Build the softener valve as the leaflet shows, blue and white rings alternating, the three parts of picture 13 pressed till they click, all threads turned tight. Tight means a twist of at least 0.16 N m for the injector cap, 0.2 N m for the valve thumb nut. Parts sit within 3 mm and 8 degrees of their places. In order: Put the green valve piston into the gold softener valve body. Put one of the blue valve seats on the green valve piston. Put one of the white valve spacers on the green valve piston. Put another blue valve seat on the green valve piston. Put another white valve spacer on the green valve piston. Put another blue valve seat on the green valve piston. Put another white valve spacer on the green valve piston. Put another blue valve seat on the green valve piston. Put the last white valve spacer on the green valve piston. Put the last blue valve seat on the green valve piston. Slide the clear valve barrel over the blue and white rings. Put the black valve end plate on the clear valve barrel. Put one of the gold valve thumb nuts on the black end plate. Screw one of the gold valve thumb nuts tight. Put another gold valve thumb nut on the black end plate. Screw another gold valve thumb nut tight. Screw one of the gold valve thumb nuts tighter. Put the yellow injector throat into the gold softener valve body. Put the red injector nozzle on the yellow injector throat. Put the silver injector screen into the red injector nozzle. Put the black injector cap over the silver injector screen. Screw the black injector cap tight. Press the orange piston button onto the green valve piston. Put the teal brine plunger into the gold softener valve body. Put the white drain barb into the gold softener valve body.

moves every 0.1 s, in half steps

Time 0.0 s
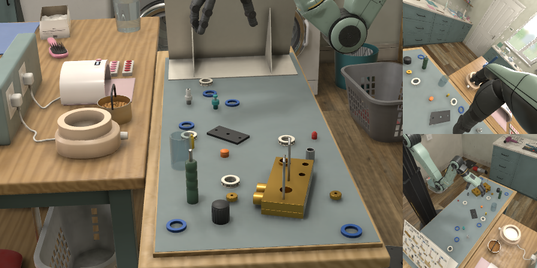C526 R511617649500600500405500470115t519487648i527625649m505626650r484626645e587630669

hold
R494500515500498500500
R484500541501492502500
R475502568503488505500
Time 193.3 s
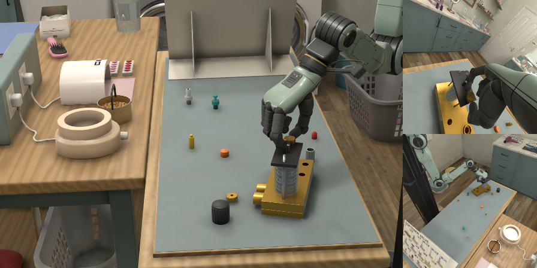C526 R541663576497600500412497453009t508535629i537573631m508554590r486550579e613643657

Rt504509498i495492497
Rt506509498i495491497
Rt506506499i496494498
Rt507505499i497495498
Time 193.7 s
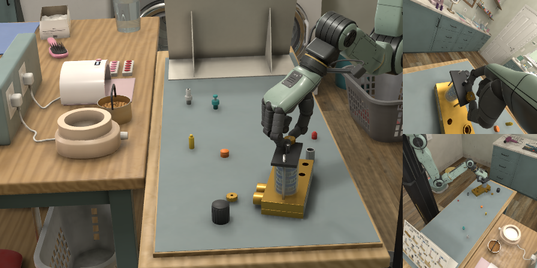C526 R541663576497600499412497453005t511538629i534569631m508554590r486550579e613643657

Rt507505498i496496497
Rt508505497i495496497
Rt509505497i495496497
Rt509505497i495495497
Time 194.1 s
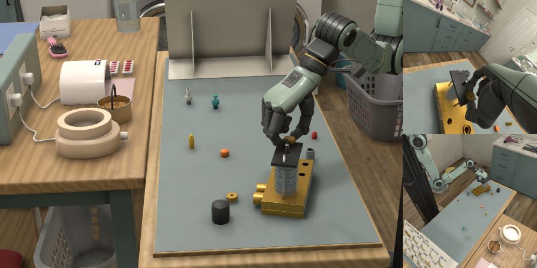C526 R541663576497600499412497453008t515536630i529573631m508554590r486550579e613643657

Rt509505497i496494497
Ri496493497
Rt505506497i498493497
Rt502498499i499502499
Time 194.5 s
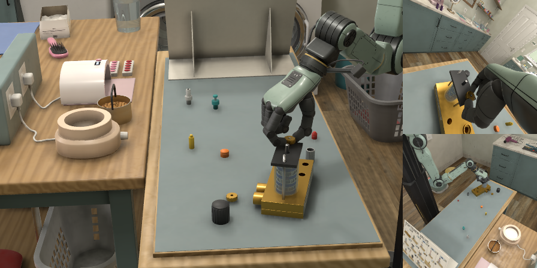C526 R541663576497600499412497453010t522535630i524574631m508554590r486550579e613643657

Rt501496499i500505499
Rt499497499i501504500
Rt495499499i505502500
Rt490501500i509498500
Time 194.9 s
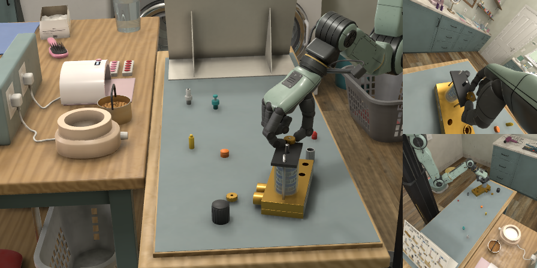C526 R541663575497600499412497453015t520532629i526578631m508554590r486550579e613643657

Rt488502500i511496500
Rt491503500i508495500
Rt497505499i503494499
Rt503508499i498492498
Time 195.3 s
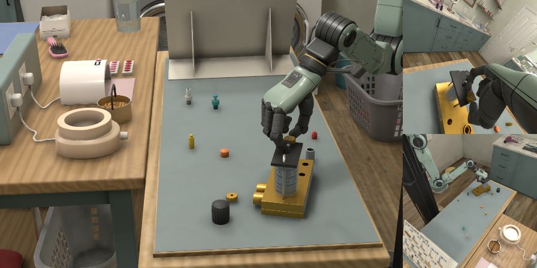C526 R541663576497600500412497453007t509536628i537571630m508554590r487550579e613643657

Rt506510498i495491497
Rt506507499
Rt506506499
Rt507505498i496496498
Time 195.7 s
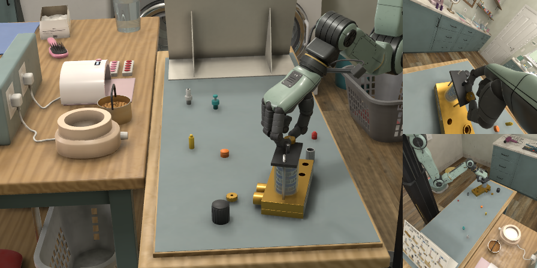C526 R541663576497600499412497453004t511538629i534569630m508554590r486550579e613643657

Rt507504498i495496498
Rt509504497i495496497
Rt509505497i495496497
Rt509505497i495495497
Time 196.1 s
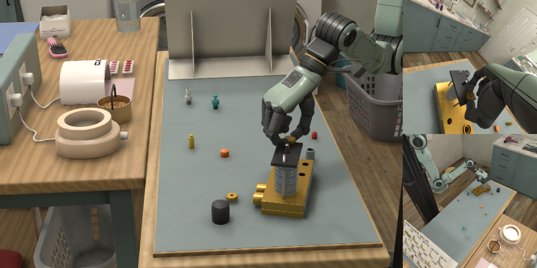C526 R541663576497600499412497453007t516537629i529572631m508554590r486550579e613643657

Rt508505497i496494497
hold
Rt502498499i498500499
Rt501497499i499503500
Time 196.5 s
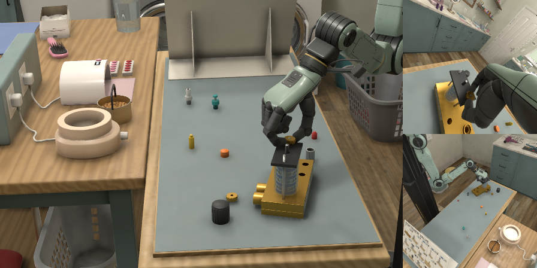C526 R541663576497600499412497453011t521534629i524574631m508554590r486550579e613643658

Rt501496499i500504499
Rt498498500i504503500
Rt492500500i508500500
Rt488502500i511497500
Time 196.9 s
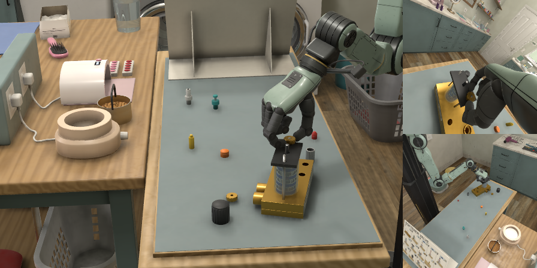C526 R541663575497600500412497453014t516532629i530577631m508554590r486550579e613643657

Rt489503500i510495500
Rt495504500i505495500
Rt501507499i499493499
Rt505509498i495491497
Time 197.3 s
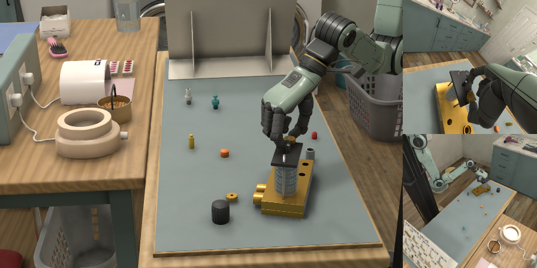C526 R540663576497600500412498453006t509537629i536570630m508554590r486550579e613643657

Rt506508498i495492497
Rt506506499
Ri496496498
Rt507505498
